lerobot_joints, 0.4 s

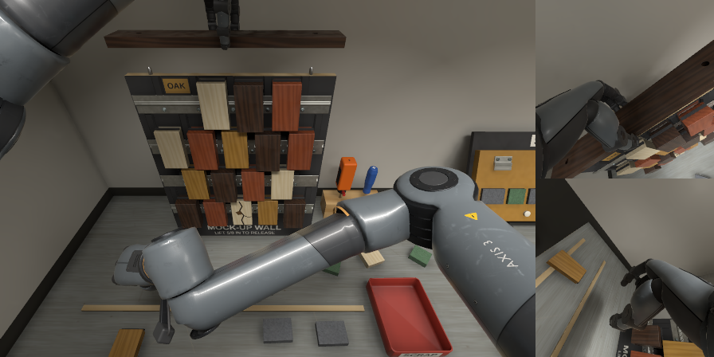R joints 81 22 -90 115 32 -55 41, 392 225 201, 36 1 -93, 13 99 6, 39, tips 17 9 124, 27 84 125, 6 44 74, -13 40 66. L joints 100 43 -52 78 70 -98 51, 661 73 578, 0 0 -100, -100 0 0, 52, tips 17 -11 124, 27 -79 125, 6 -80 125, -16 -80 121. Torso joints 712. Base. Head 0 40. Camera 136 0 677, 77 0 -64, 0 -100 0
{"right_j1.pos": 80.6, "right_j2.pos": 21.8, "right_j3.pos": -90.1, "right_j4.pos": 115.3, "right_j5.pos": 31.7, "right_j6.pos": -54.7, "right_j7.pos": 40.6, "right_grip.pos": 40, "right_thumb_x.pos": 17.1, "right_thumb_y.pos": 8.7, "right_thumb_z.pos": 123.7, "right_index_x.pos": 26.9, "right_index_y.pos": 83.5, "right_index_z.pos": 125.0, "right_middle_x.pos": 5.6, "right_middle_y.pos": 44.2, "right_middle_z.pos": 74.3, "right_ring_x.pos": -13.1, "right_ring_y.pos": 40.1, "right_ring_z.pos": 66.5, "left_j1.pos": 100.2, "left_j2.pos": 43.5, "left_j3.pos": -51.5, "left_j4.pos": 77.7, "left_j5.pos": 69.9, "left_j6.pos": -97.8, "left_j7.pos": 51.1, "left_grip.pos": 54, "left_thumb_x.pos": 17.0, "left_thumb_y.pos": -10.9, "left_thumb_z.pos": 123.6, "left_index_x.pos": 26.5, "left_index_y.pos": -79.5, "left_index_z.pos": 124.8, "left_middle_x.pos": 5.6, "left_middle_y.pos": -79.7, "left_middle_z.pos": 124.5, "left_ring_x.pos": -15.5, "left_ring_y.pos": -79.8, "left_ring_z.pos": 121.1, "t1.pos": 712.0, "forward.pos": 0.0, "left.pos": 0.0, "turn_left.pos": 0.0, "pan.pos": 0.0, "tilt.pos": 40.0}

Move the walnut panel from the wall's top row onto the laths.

{"right_j1.pos": 85.6, "right_j2.pos": 36.6, "right_j3.pos": -89.0, "right_j4.pos": 128.3, "right_j5.pos": 20.3, "right_j6.pos": -61.0, "right_j7.pos": 36.6, "right_grip.pos": 40, "right_thumb_x.pos": 17.4, "right_thumb_y.pos": 9.4, "right_thumb_z.pos": 123.8, "right_index_x.pos": 26.6, "right_index_y.pos": 82.9, "right_index_z.pos": 125.0, "right_middle_x.pos": 5.6, "right_middle_y.pos": 44.3, "right_middle_z.pos": 74.2, "right_ring_x.pos": -13.1, "right_ring_y.pos": 40.0, "right_ring_z.pos": 66.6, "left_j1.pos": 100.6, "left_j2.pos": 43.3, "left_j3.pos": -51.5, "left_j4.pos": 77.4, "left_j5.pos": 70.0, "left_j6.pos": -98.0, "left_j7.pos": 50.9, "left_grip.pos": 39, "left_thumb_x.pos": 18.5, "left_thumb_y.pos": -38.8, "left_thumb_z.pos": 118.6, "left_index_x.pos": 25.5, "left_index_y.pos": -63.7, "left_index_z.pos": 121.8, "left_middle_x.pos": 5.6, "left_middle_y.pos": -70.2, "left_middle_z.pos": 122.6, "left_ring_x.pos": -15.5, "left_ring_y.pos": -75.9, "left_ring_z.pos": 121.1, "t1.pos": 710.4, "forward.pos": -0.1, "left.pos": 0.0, "turn_left.pos": 0.0, "pan.pos": 0.0, "tilt.pos": 40.0}
